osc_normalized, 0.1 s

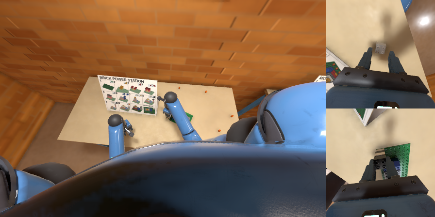R 396 -124 829, 0 0 -100, 76 -65 0, 30. L 339 195 797, 0 0 -100, -48 88 0, 47. Base. Camera 90 -13 1582, 42 -9 -90, -22 -98 0

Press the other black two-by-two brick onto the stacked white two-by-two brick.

[0.001, 0.000, -0.005, 0.000, 0.000, 0.000, 0.98, 0.000, 0.000, 0.000, 0.000, 0.000, 0.000, 0.01, 0.000, 0.000, 0.000]
